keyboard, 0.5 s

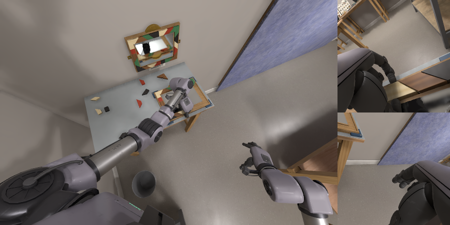R 376 618 27, 0 100 0, 42 0 91, 96, tips 15 -12 123, 26 105 124, 5 106 125, -16 106 122, -40 102 103. L 103 742 313, 1 100 -2, -61 2 79, 16, tips 15 -24 108, 23 -65 110, 5 -45 63, -12 -43 56, -28 -40 51. Base. Head 25 67. Camera 757, 0 92 39, 100 0 0

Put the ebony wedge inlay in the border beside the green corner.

L> d7 r24 w4 i1 j1 z10 thumb 1 5 0 index 1 -10 0 middle 0 1 10 ring 0 3 9 little 0 3 8
